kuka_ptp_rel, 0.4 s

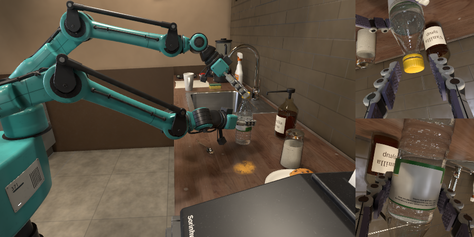R joints -17 77 121 49 25 -52, 920 188 98, 76 58 -29, -60 80 0, 62. L joints 3 52 103 12 47 -17, 906 188 221, 68 -11 -72, 16 99 0, 45. Torso joints 229. Camera 644 -646 447, 0 93 -36, 100 -2 -4

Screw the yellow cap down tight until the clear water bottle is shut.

R: PTP_REL {A1 -0.01, A2 0.00, A3 -0.01, A4 -0.05, A5 -0.02, A6 0.04}
R: GRIP(52.4)
L: PTP_REL {A1 -7.64, A2 8.33, A3 -7.53, A4 -31.10, A5 12.29, A6 48.18}
